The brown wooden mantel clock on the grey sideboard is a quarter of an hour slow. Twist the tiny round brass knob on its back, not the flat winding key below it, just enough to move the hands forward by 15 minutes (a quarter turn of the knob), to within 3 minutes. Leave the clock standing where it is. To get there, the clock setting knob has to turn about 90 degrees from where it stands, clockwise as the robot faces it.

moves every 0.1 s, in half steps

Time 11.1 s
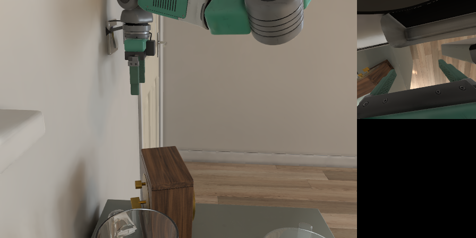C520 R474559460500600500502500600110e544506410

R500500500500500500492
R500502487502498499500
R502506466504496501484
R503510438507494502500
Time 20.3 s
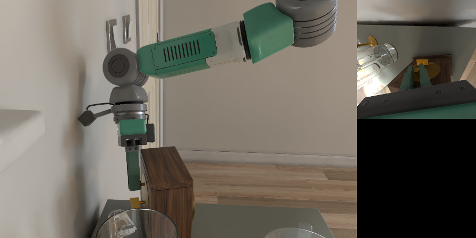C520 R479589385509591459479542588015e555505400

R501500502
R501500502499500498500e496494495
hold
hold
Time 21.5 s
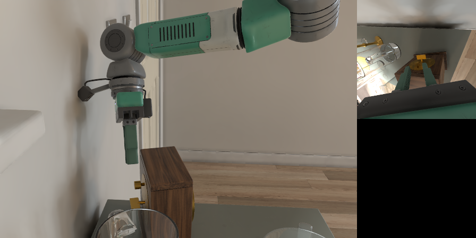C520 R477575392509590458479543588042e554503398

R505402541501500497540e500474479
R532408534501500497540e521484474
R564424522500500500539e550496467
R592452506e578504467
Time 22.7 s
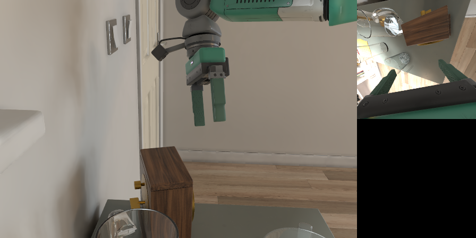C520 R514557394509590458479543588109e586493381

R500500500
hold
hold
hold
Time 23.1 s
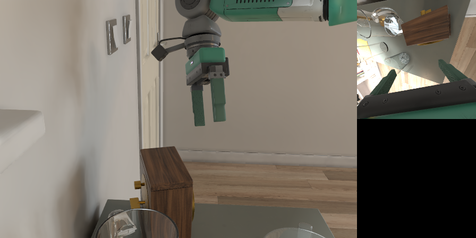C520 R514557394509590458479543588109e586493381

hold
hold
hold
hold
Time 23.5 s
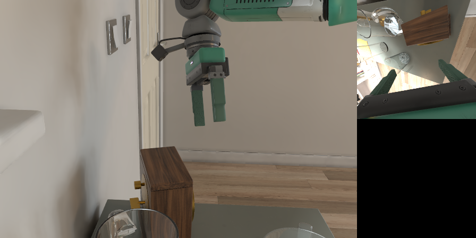C520 R514557394509590458479543588109e586493381

hold
hold
hold
hold
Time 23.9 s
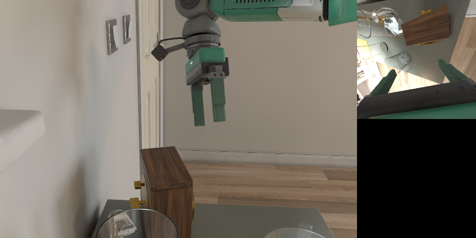C520 R514557394509590458479543588109e586493381

hold
hold
hold
hold
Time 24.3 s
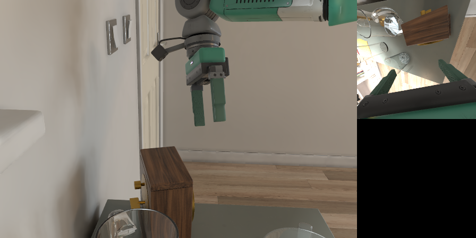C520 R514557394509590458479543588109e586493381

done
